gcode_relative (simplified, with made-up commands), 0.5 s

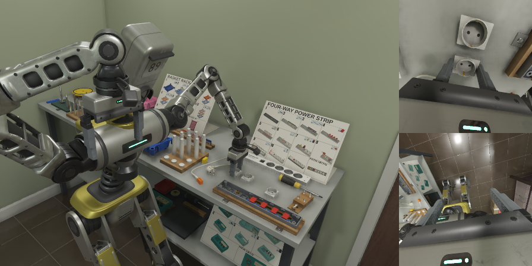R 282 -192 471, 0 0 -100, 0 -100 0, 110. L 196 504 18, 0 -1 -100, 2 -100 1, 52. Base. Camera 775 -522 793, -55 70 -45, 77 64 5

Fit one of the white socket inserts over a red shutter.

T2 G91 G1 X2.4 Y-2.1 Z11.4 A0.0 B0.0 C0.0 S42.4
